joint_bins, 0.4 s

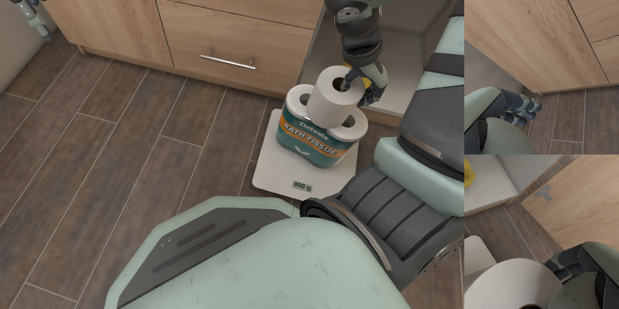R joints 156 27 -10 122 55 -29 80, 303 -446 295, 3 15 -99, -61 -78 -14, 27, tips 13 19 105, 18 59 105, 3 58 105, -10 55 102. L joints 156 11 46 91 43 -33 -3, 524 52 523, -8 -16 -98, -100 3 7, 81, tips 13 10 103, 18 -89 104, 3 -89 105, -11 -90 102. Torso joints 53. Camera 106 -29 764, 37 -20 -91, -47 -88 0

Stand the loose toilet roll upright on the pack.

129 128 128 128 128 128 128 88 128 119 130 128 132 129 128 132 129 128 130 129 128 128 128 128 128 128 128 255 128 128 128 128 128 128 128 128 128 128 128 128 128
